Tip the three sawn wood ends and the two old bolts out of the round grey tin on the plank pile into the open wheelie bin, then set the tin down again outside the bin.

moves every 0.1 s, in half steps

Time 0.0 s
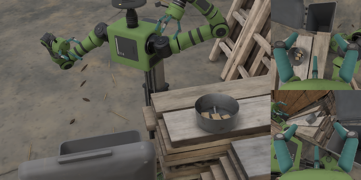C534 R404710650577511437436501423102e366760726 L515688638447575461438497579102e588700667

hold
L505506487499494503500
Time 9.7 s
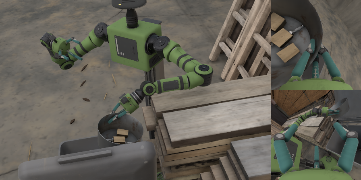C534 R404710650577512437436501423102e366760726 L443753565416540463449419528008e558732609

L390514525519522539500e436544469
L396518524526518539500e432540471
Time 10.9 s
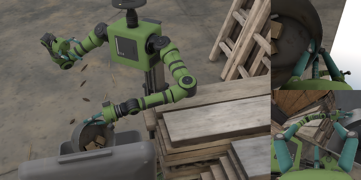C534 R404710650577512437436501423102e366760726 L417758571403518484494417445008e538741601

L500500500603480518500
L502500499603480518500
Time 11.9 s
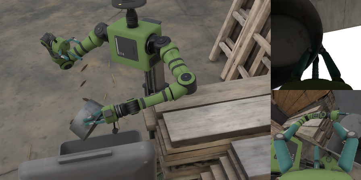C534 R404710650577511437436501423102e366760726 L417758570403517483522530407008e538736600

hold
hold
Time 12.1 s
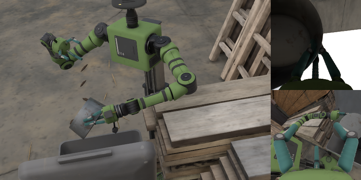C534 R404710650577511437436501423102e366760726 L417758570403517483522536409008e538736600

hold
L500498500
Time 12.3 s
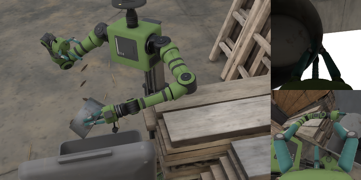C534 R404710650577511437436501423102e366760726 L417758571403518483522536410008e538735600

hold
hold
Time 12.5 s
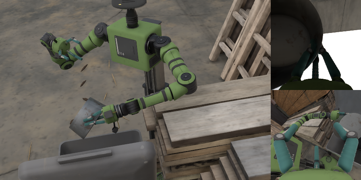C534 R404710650577511437436501423102e366760726 L417758570403518483522536409008e538735600

hold
hold
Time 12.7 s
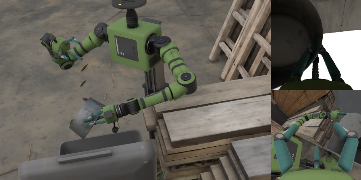C534 R404710650577511437436501423102e366760726 L417758570403518483522536409008e538735600

hold
hold
L500498500474506497500
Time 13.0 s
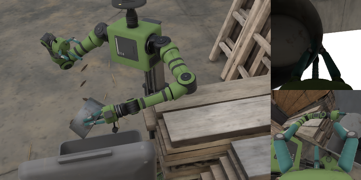C534 R404710650577511437436501423102e366760726 L417758570403518483522536409008e538735600

L500500500445510492500
L500500500408516485500
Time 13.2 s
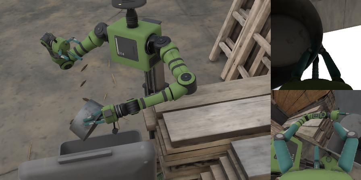C534 R404710650577511437436501423102e366760726 L417758570403517483520520404008e538736600

L501500502383520480500
L501498502369524478500
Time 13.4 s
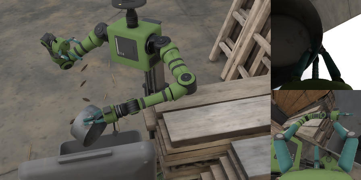C534 R404710650577511437436501423102e366760726 L417758570403517483515487402008e538736600

L501498502363526476500
L500498500361526475500e504528507
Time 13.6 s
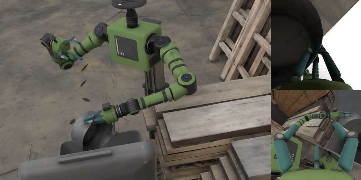C534 R404710650577511437436501423102e366760726 L417758570403517483506451413008e538737600

L500500500361526475500
L500500500361524477500
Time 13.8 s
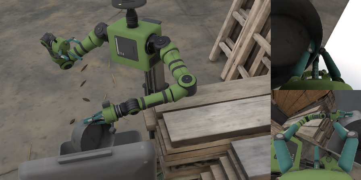C534 R404710650577511437436501423102e366760726 L417758570403518483496422437008e538739601

L500500500366524477500
L501498502378522480500
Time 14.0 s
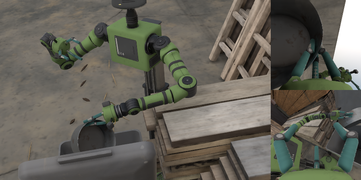C534 R404710650577512437436501423102e366760726 L417758570403518483488406469008e538741601

L505496502397518482500
L533488495421512479500
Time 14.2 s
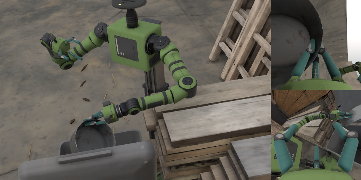C534 R404710650577511437436501423102e366760726 L417758570403518483483402497008e539742602

L566480490438504477500
L594472483450494471500
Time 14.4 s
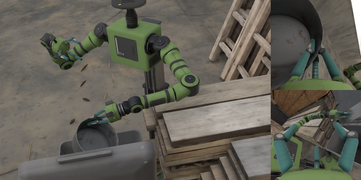C534 R404710650577511437436501423102e366760726 L422757569404521481476404513008e542740602

L606472484459488467500
L612474483466482463500
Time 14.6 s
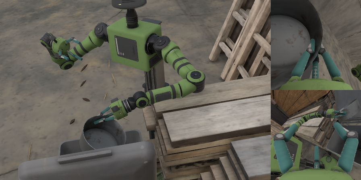C534 R404710650577511437436501423102e366760726 L431755568407527475467408523008e548737604

L612478483470480461500
L614480482476476461500
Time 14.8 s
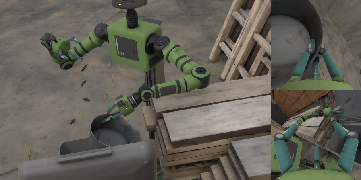C534 R404710650577511437436501423102e366760726 L440753566412534467456414528008e554734607

L617482480482472460500
L623482482489468461500
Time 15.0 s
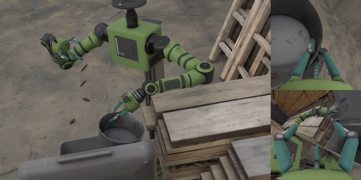C534 R404710650577511437436501423102e366760726 L449752565419542459445421528008e560730610

L625482483496462464500
L624484485500458469500
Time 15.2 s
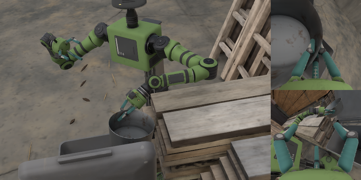C534 R404710650577511437436501423102e366760726 L458750564428549451435427523008e565727614

L623486486506454475500
L623488486508452480500
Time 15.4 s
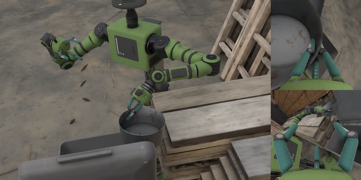C534 R404710650577511437436501423102e366760726 L468749562438554443428431513008e568724617

L621490487508450485500
L622490489508448489500
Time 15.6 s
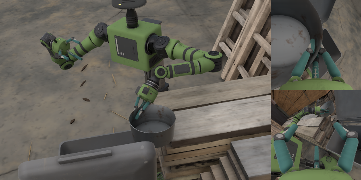C534 R404710650577511437436501423102e366760726 L477748561448557437425434502008e572722621

L621492492505448493500
L619492493503446496500
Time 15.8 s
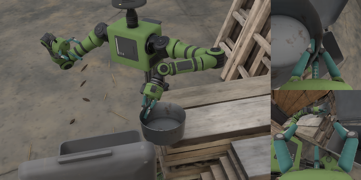C534 R404710650577511437436501423102e366760726 L487748561458559431424435490008e575719624

L617494494501446497500
L615496493501446497500e529486541
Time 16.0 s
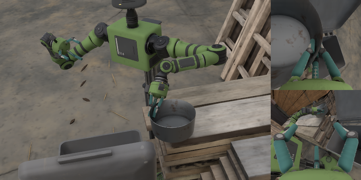C534 R404710650577511437436501423102e366760726 L496747560469559426426436479008e578717628

L612498496502446499500
L609498495500446500500
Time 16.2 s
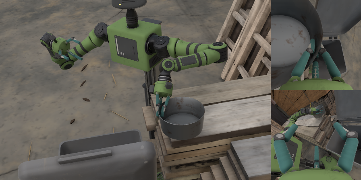C534 R404710650577511437436501423102e366760726 L505747560480560422430436468008e580716631

L608500498500446500500
L607500501499446498500
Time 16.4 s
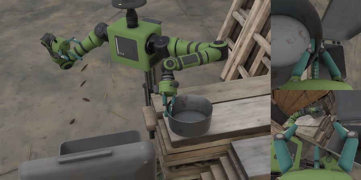C534 R404710650577511437436501423102e366760726 L513747559492560420436435459008e581715634

L606502501499448498500
L603506505499448498500
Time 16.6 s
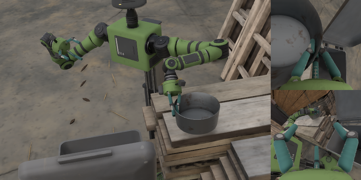C534 R404710650577511437436501423102e366760726 L521747559503560420442436450008e582714636

L601510506499446498500
L597514508501446497500
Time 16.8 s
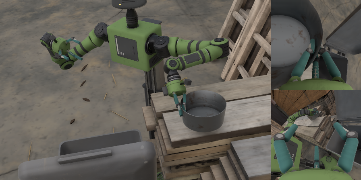C534 R404710650577511437436501423102e366760726 L529748560515559421450435442008e583714638

L594518509502446499500
L583522510502448499500
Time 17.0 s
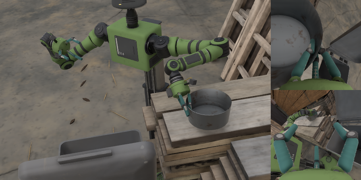C534 R404710650577511437436501423102e366760726 L537750561526560424459436435008e583713638

L572528511499452498500
L562542512499462498500
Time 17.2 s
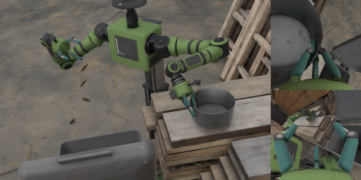C534 R404710650577511437436501423102e366760726 L542752561536560428468436431008e583713637

L551554513499474498500
L538558510
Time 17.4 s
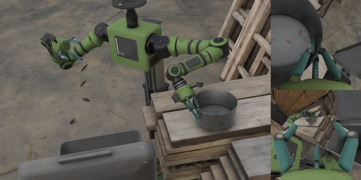C534 R404710650577511437436501423102e366760726 L546756562541559431473435429008e583713637

L521552507
L509536505
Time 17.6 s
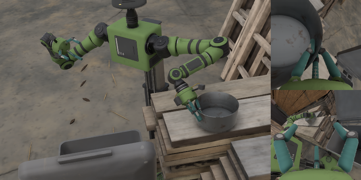C534 R404710650577512437436501423102e366760726 L548760563542559431474435428008e583713638

L504520503502500499500
hold
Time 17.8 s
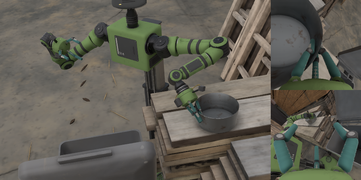C534 R404710650577512437436501423102e366760726 L548762563542559431474436428008e583713638

hold
hold
hold
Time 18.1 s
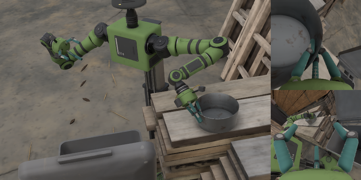C534 R404710650577511437436501423102e366760726 L548762563542560432474436428008e583713638

L500500500500500500540
L500500500500500500540
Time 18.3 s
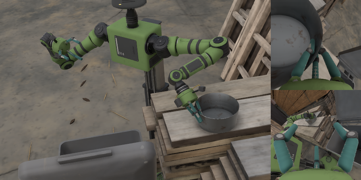C534 R404710650577511437436501423102e366760726 L549762563542560432474436428011e583713638

L498500501500500500540
L498500501500500500528
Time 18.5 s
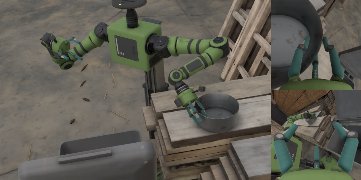C534 R404710650577511437436501423102e366760726 L548762563542560432474436428052e583713638

hold
hold
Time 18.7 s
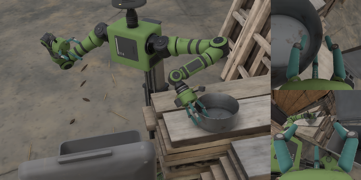C534 R404710650577511437436501423102e366760726 L548762563542560432474436428058e583713638

L500488500500500500540
L499466503500500500540
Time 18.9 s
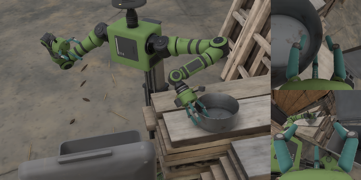C534 R404710650577511437436501423102e366760726 L548762563542560432474436428068e583713638

L496438506500500500534
L495412512
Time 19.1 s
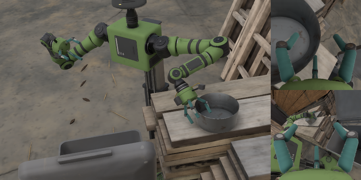C534 R404710650577511437436501423102e366760726 L548758563542560432474436428101e583712638

L492396515
L492390520e501506502
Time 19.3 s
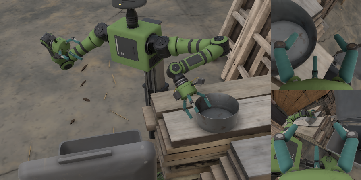C534 R404710650577511437436501423102e366760726 L548750564542560432474436428102e583712639

L490394521e500510496
L488402521e499512489
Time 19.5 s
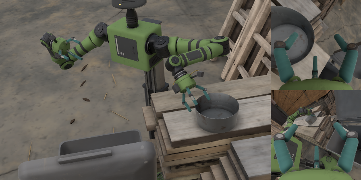C534 R404710650577511437436501423102e366760726 L547742566542560432474436428102e584713639

L491426518
L495454512
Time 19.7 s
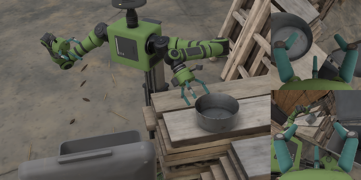C534 R404710650577511437436501423102e366760726 L546735568541560432474436428102e583713638

hold
hold
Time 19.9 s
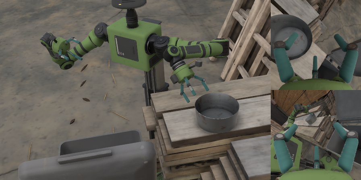C534 R404710650577511437436501423102e366760726 L546732568542560432474436428102e583713638

hold
hold
